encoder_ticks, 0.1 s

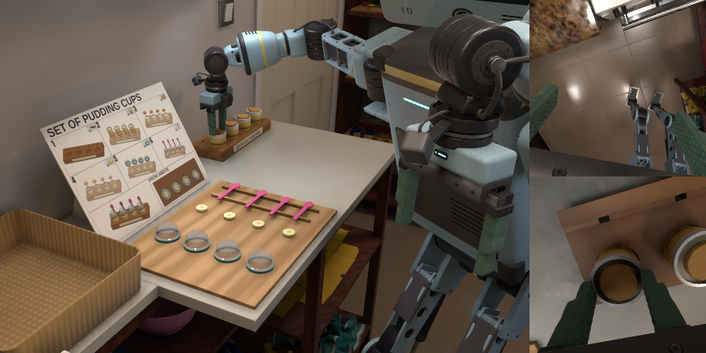R joints 91 104 -86 81 96 -78 36, 256 -731 946, -2 -1 -100, -86 -51 2, 44. L joints -15 140 40 80 129 -91 22, 507 362 1224, 0 0 -100, 0 -100 0, 110. Torso joints 462. Base. Camera 970 736 1560, -47 -77 -43, -86 51 2
3084,3231,1072,2970,3139,1162,2455,44,1876,3637,2505,2955,3518,1007,2295,110,462,0,0,2048

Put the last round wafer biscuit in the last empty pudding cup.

3086,3235,1089,2976,3134,1142,2460,44,1876,3636,2505,2956,3517,1007,2295,110,462,0,0,2048
